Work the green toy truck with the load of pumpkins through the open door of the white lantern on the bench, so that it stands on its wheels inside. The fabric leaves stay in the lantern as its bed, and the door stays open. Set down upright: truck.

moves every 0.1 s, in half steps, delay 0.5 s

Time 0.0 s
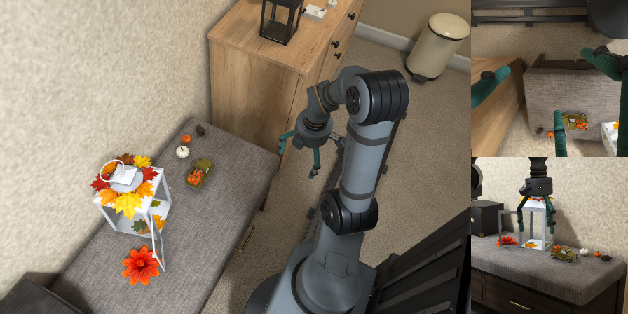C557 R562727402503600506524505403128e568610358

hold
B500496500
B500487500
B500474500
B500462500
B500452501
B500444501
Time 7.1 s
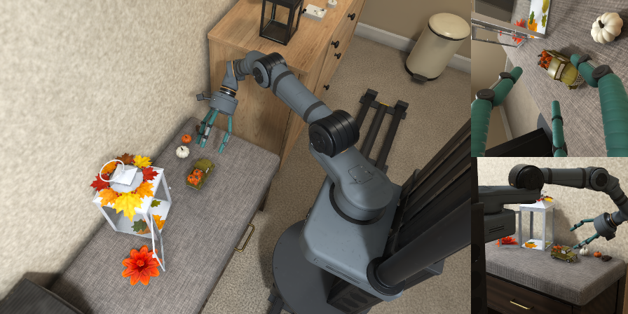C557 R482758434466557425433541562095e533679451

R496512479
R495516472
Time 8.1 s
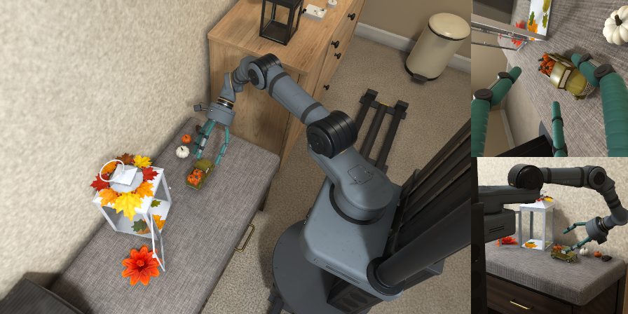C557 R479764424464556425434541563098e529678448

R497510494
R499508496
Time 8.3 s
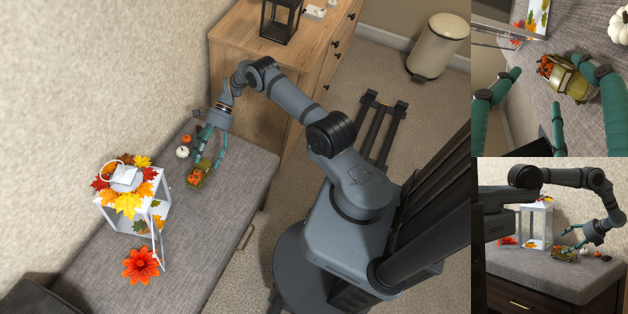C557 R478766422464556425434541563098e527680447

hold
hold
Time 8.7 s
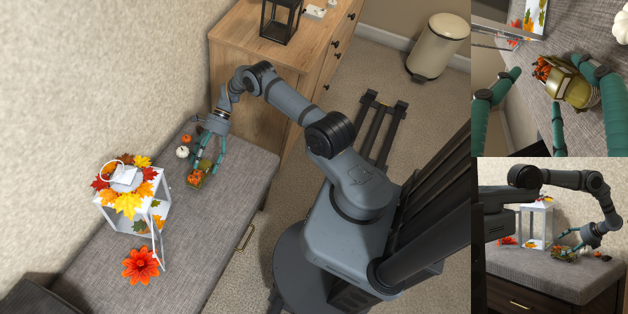C557 R476771418464556425434541563098e525683446

R500500500500500500460
R500500500500500500460
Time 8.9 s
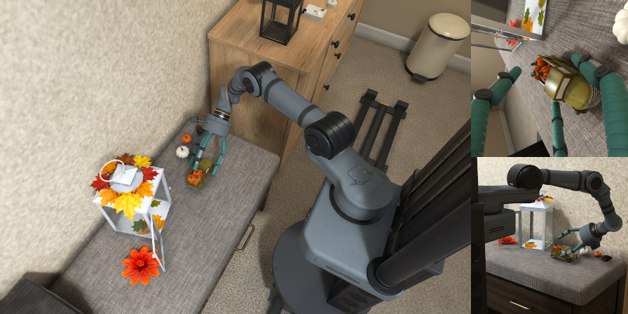C557 R476772418464556425434541563098e525683445

R500500500500500500460
R500500500500500500464
hold
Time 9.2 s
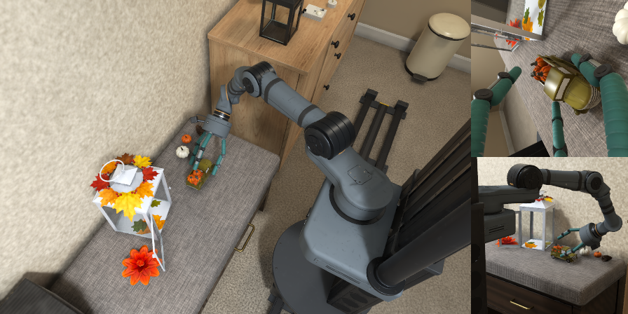C557 R476772418464556425434541563098e525683445

hold
hold
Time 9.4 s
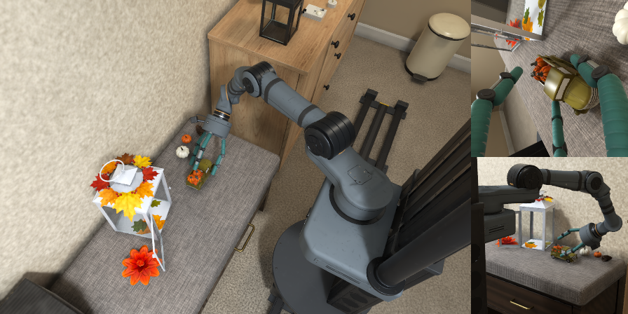C557 R476772418464556425434541563094e525684445

hold
hold
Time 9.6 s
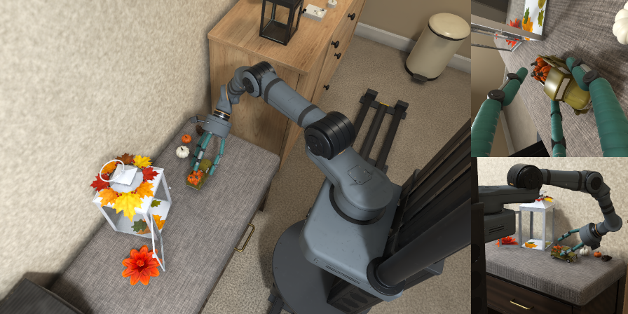C557 R476772418464556425434541563073e525684445

hold
hold
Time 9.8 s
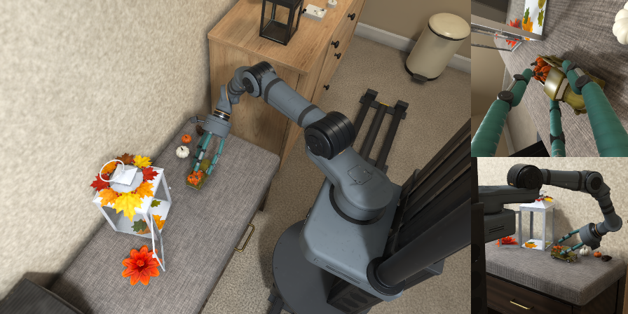C557 R476772418464556425434541563061e525684445

hold
hold
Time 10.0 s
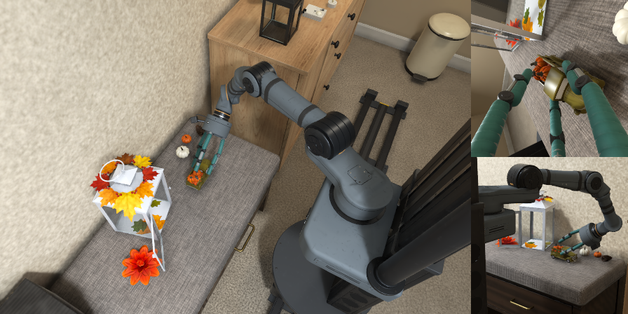C557 R476772418464556425434541563061e525684445

R499498499
hold
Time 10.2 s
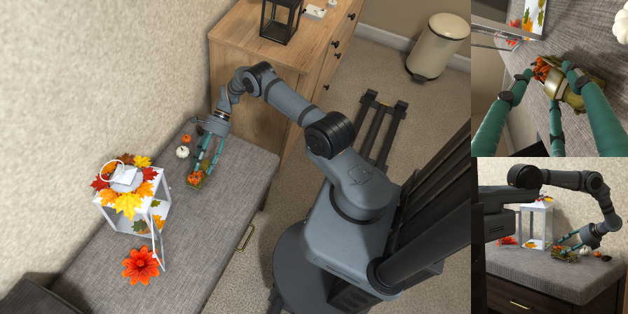C557 R476772418464556425434541563061e525684445

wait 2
R500494497
R502486493
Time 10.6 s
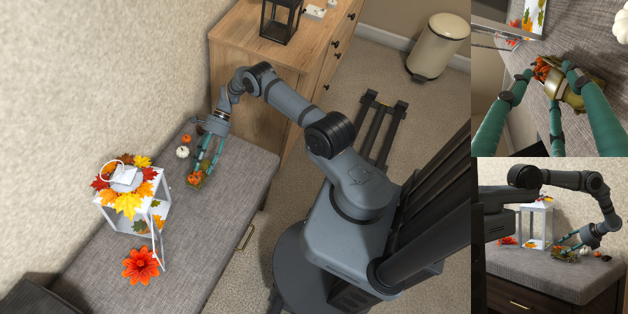C557 R476772418464556425434541563060e525684445

R502478484500502500500
R502472476499506499500
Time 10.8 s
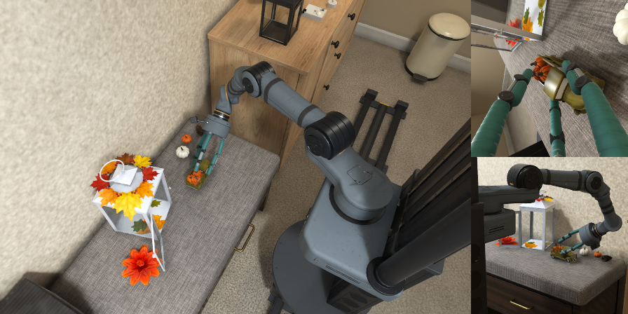C557 R476772418464556425434541563060e525683445

R499472467497514500500
R501476463499522501500
R502486459499528501500
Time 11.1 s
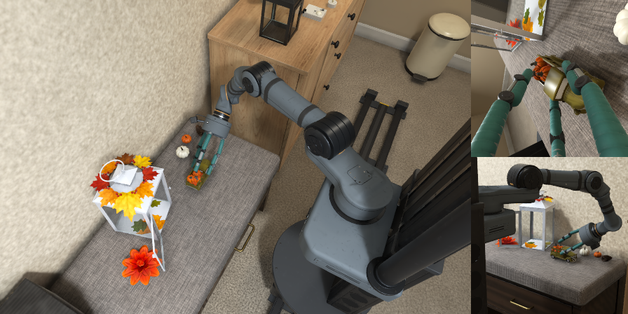C557 R476771418464556425434541563060e525683445

R503492455499532499500
R503494452497534497500
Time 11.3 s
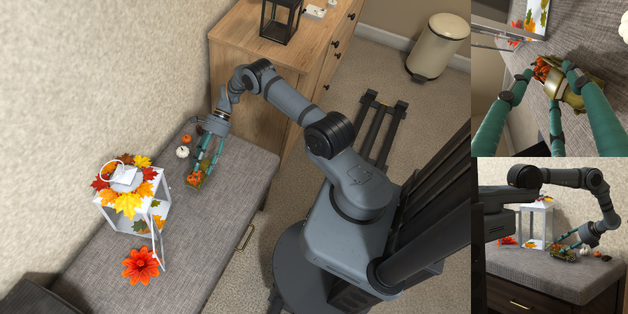C557 R476769416463556426434541564060e524679445

R505494453497534500500
R503496455497532500500
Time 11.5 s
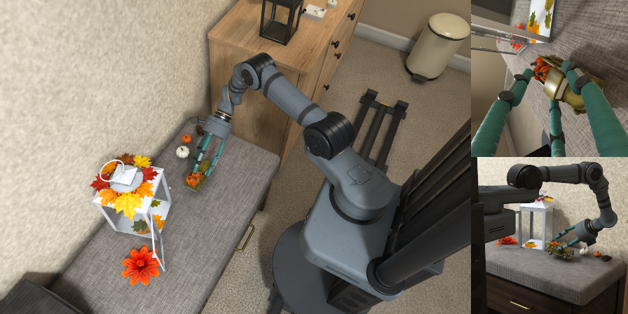C557 R475766413459556428438541567060e524673444

R503496455496532499500
R501496452497534500500e466518477
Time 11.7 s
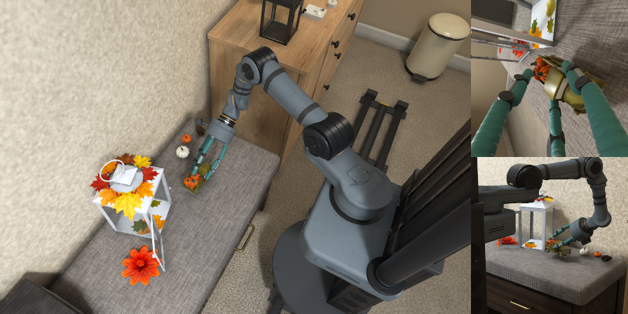C557 R476765409451556433445540573060e524668444

R498496455499534501500
R495498455499534499500
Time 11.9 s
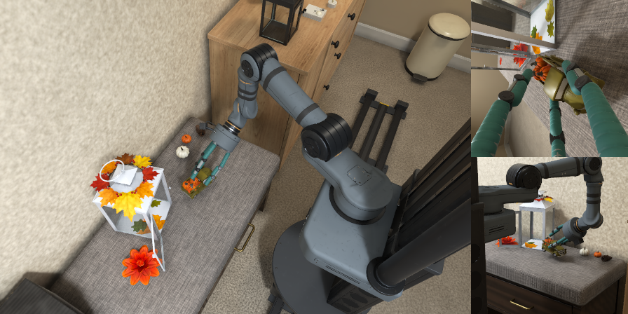C557 R476764404443556440456541580060e523664442

R491500456499532499500
R491502467500524500500e464548460
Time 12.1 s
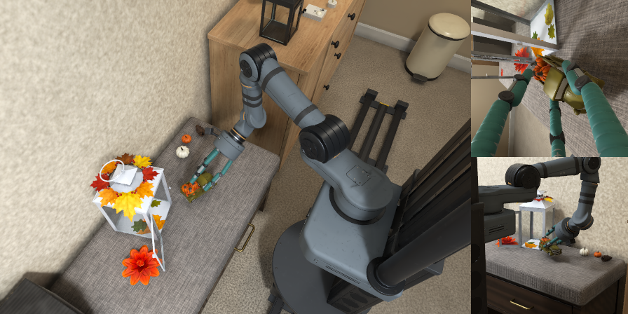C557 R476764399436556448467541585060e522664441

R493502479499518501500e497534486
R492500480499514501500e521522490
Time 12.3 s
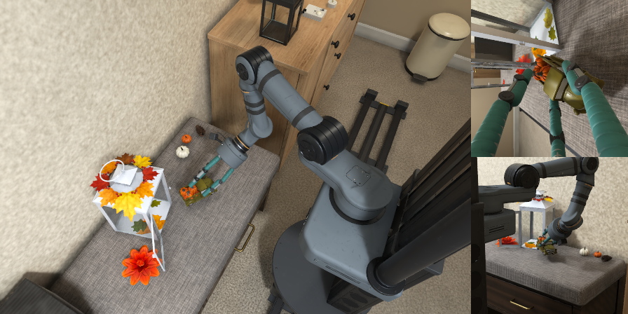C557 R476763394429555456478542588060e518666439

R492498477499514501500e534506484
R495498477499516501500
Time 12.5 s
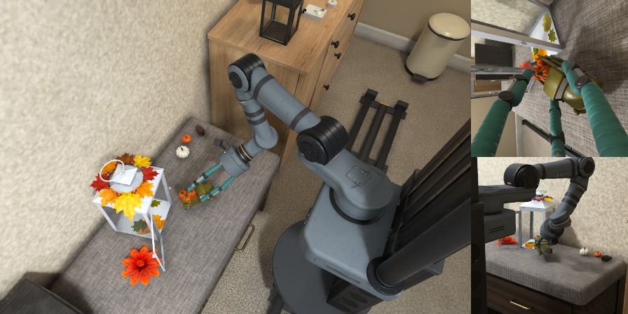C557 R476763389424556466490542590060e513670434

R493500470500524500500e516510439
R489500460500530500500e509498394
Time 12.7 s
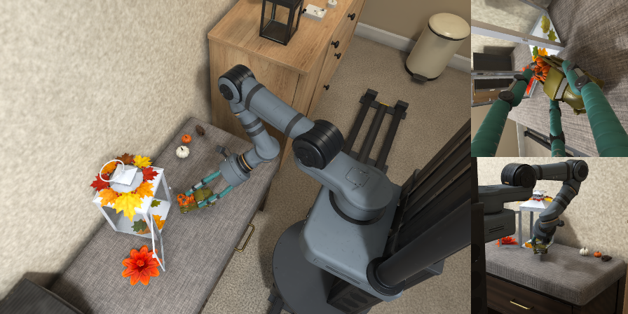C557 R475764385422557474500541591060e507675429

R488500450500534500500
R489500452499536499500
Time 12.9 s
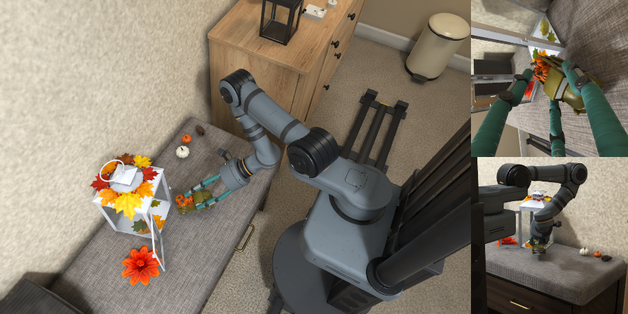C557 R474764383420556479505542591060e509677428

R489502460499532499500
R491502465500528500500
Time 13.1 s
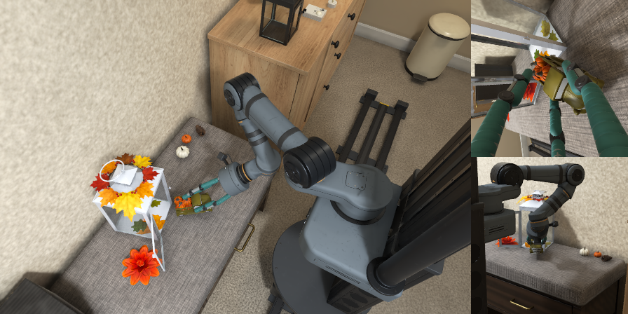C557 R473764381419556483510542590060e511678425

R492500474500520500500
R495500483501512501500
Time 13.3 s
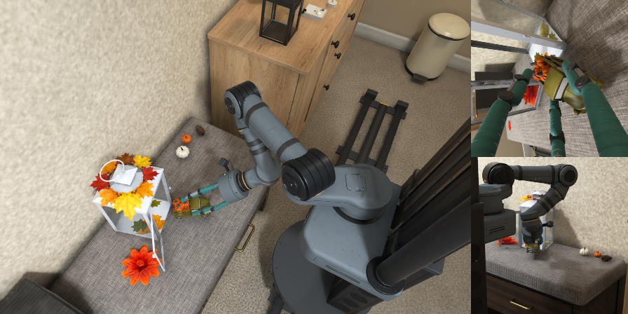C557 R471764377417556493520542589060e512678415

hold
R500498497500502500500
